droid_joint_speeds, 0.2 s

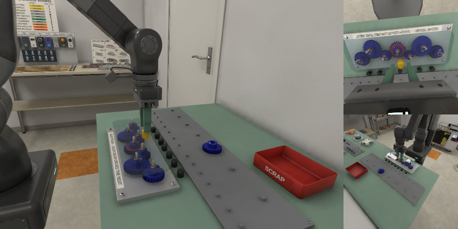R joints -10 24 107 0 49 10, 437 -4 76, 0 0 -100, 1 100 0, 32. Torso joints 390. Base. Camera 310 -550 323, 33 87 -35, 94 -34 3

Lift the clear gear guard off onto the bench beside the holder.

[0.00, 0.16, 0.08, 0.00, -0.24, 0.00, 0.71, 0.000, 0.000, 0.000, 0.00]
